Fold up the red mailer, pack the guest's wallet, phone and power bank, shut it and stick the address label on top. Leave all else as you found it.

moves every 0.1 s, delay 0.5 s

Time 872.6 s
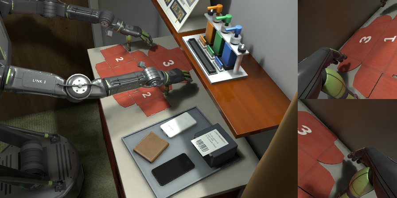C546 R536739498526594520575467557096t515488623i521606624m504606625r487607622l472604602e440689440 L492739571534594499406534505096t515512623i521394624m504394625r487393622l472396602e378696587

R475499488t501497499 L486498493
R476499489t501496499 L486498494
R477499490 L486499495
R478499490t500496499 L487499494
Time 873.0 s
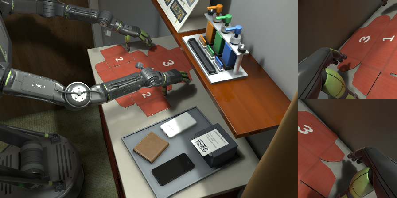C546 R533739496527594520575466557096t515490623i521606624m504606625r487607622l472604602e440692432 L490739571534594499406534504096t515512623i521394624m504394625r487393622l472396602e377696588

R478499490 L487499494
R477498490 L486498493
R477498489t500498499 L486499493
R478499490t500499499 L487499494
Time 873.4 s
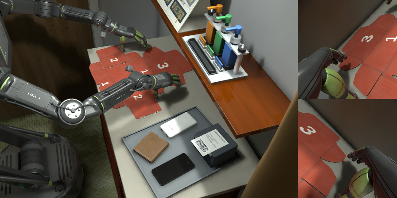C546 R523739491527594521575466557096t516489623i521606624m504606625r487607622l472604602e437698417 L484739568534594499406534505096t515512623i521394624m504394625r487393622l472396602e372698590

R478499490 L487499494t501502499
R478499490t502498499 L487499494
R477499490t500498500 L486499494
R477499490t502498500 L486499494
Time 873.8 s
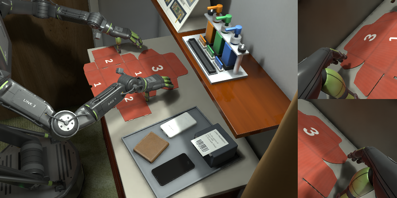C546 R514738487527594521575466557096t516487623i521606624m504606625r487607622l472604602e432702407 L479739565534594499406534505096t515511623i521394624m504394625r487393622l472396602e367700592

R477499490t502498499 L487499493
R478499490t500499499e490500484 L487499494t501503499
R479499491e491499485 L488499494
R487500494t502499500e494500491 L492499496
